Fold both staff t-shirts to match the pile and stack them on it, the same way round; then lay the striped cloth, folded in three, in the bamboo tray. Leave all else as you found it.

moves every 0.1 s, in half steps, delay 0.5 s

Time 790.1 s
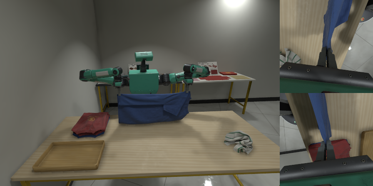C520 R448622562500600500502500400003e364583598 L600622564500600499498501600004e661591630

hold
hold
hold
hold
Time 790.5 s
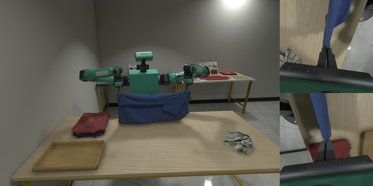C520 R448622561500600501502501400003e364582598 L600622564500600500498500600004e661590630

hold
hold
hold
hold
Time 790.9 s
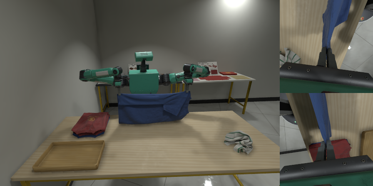C520 R448622562500600500502500400003e364582598 L600622564500600500498500600004e661590630

hold
hold
hold
hold
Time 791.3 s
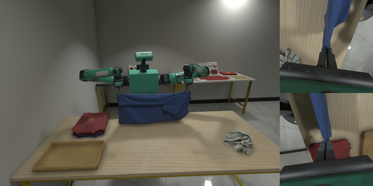C520 R448622561500600500502500400003e364582598 L600622564500600500498500600004e661590630

hold
hold
hold
hold
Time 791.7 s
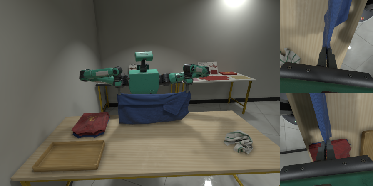C520 R448622561500600500502500400003e364582598 L600622564500600500498500600004e661590630

hold
hold
hold
hold
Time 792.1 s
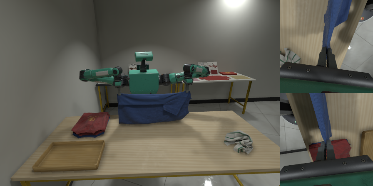C520 R448622561500600500502500400003e364582598 L600622564500600500498500600004e661590630

R498500499 L499500498
R499512481 L499510481
R500524461 L500524461
R501532449e512508478 L501532451
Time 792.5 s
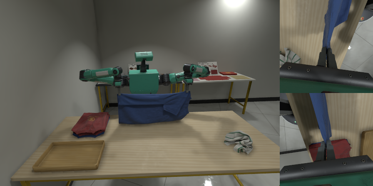C520 R448622561500600500502500400003e364582598 L600622564500600500498500600004e661590630

R500534446e514506479 L501532449
R500532452 L500532452e487492470
R499534456 L500534454500500500500e487490470
R499538456500500500500 L499538456502500501500e486492467
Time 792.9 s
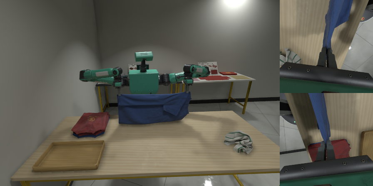C520 R448624559500600501502501400003e364583597 L600623562500600500498500600004e660590629

R499540456502500501500 L501540459
R499542456504500501500 L501540459502500501500
R501540459 L501540459502500501500
R501540459502500499500 L501540459502500499500
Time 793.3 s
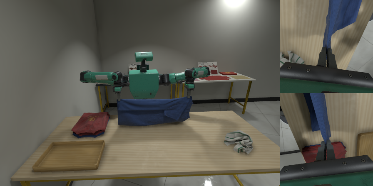C520 R448631548500600501502501400003e367585593 L600631551500600501498499600004e658589623

R500540461502500499500 L501538459502500499500
R499540458502500501500 L499538458504500501500
R499540458502500501500 L499540458
R501540459504500501500 L501542459502498501500e476500458
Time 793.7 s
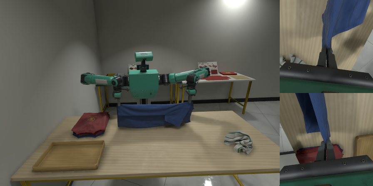C520 R448640538500600503502503400003e369588588 L600640542500600503498497600004e656588617

R501540459 L501540459502500499500
R501542459502500501500 L501538459502500499500
R499542458502500499500 L500540461502500501500
R499540458504500499500e528518472 L500540461502500501500
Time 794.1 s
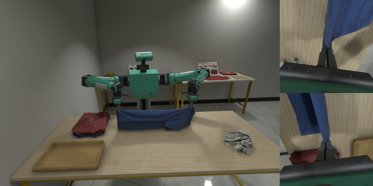C520 R449647531500600505502505400003e373592582 L601647534500600505498495600004e652589609

R501540459e530516473 L501540459502500501500
R501540459502500501500e533518471 L499538458502500499500
R501540459502500501500 L499538458502500499500
R499540458502500499500 L499538458502500499500
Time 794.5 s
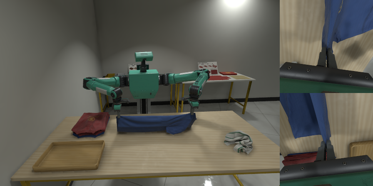C520 R449656522500600508502508400003e377596577 L601657525500600508498492600004e648590601

R501540459502500499500 L501540459504500501500
R500540461504500501500 L501540459
R501540459 L501540459502500501500e459522454
R501540459502500501500 L501540459502500499500
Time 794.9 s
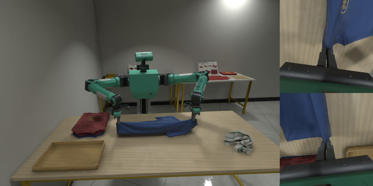C520 R449665512500599510503510401003e383599572 L601666516500599510498490599004e643593593

R499540458502500501500 L499538458502500499500
R499540458502500501500 L499540458
R501542459502500499500 L501540459502500501500
R501540459502500499500 L501540459
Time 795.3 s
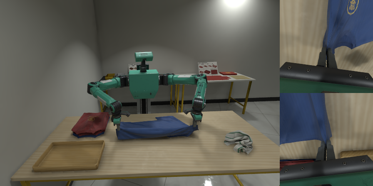C520 R449674503500599513502513401003e389604567 L601675507499599513498487599004e636598584

R501540459502500501500 L499538458502500499500
R501540459 L499538458
R501540459 L499538456500500500500
R501540459 L501538457
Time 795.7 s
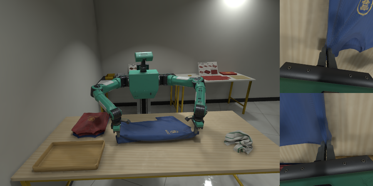C520 R450684493500599516502516401003e398610562 L602685497500599516498484599004e628603576

R500536461 L500536461
R500524477 L498522477
L498506493
hold
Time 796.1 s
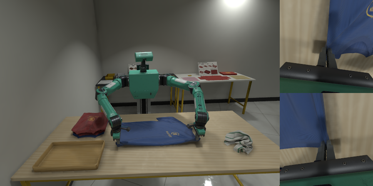C520 R450693484500598517502517402003e408617557 L602694488500598518497482598004e618611568

hold
hold
hold
L499498504
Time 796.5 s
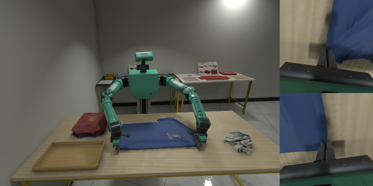C520 R450700477500598518502518402003e420624554 L602701480499598518497482598004e605621562

hold
hold
R498498501500500500521 L498498506500500500520
hold
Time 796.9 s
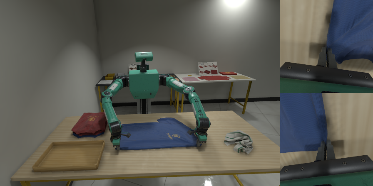C520 R450700477500599517502517401003e420623554 L602700481500598518497482598004e605621562

hold
R501498504 L499496504
R499492502 L499490502
R499482496 L499480496
R500472494 L500472494
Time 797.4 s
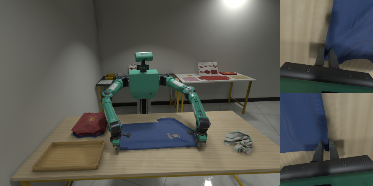C520 R450700477500599517502517402024e420623554 L602700481500598518497482598022e605621562

R501468496 L499468496
R501468498 L500466500e478488490
R501468498 L498466499
R498474499 L498474501
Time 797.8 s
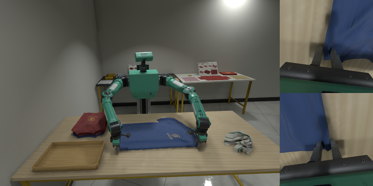C520 R450699477500599517502517402024e420623554 L602700480500598518497482598024e605621562

R498486501 L497486503
hold
hold
hold
